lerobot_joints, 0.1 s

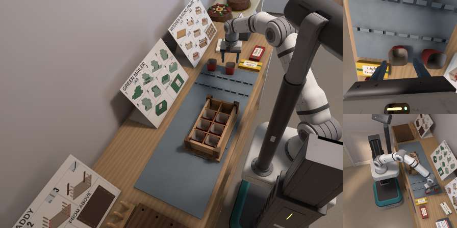R joints -47 44 77 0 58 35, 497 470 98, 0 0 -100, -20 98 0, 69. Torso joints 512. Base. Camera -560 184 1033, 49 37 -79, 43 -89 -15
{"j1.pos": -47.1, "j2.pos": 44.2, "j3.pos": 77.3, "j4.pos": 0.1, "j5.pos": 58.4, "j6.pos": 35.5, "grip.pos": 63, "t1.pos": 512.0, "forward.pos": 0.0, "left.pos": 0.0, "turn_left.pos": 0.0}

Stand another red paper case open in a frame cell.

{"j1.pos": -47.1, "j2.pos": 44.2, "j3.pos": 77.3, "j4.pos": 0.1, "j5.pos": 58.3, "j6.pos": 35.5, "grip.pos": 63, "t1.pos": 512.0, "forward.pos": -0.1, "left.pos": 0.0, "turn_left.pos": 0.0}
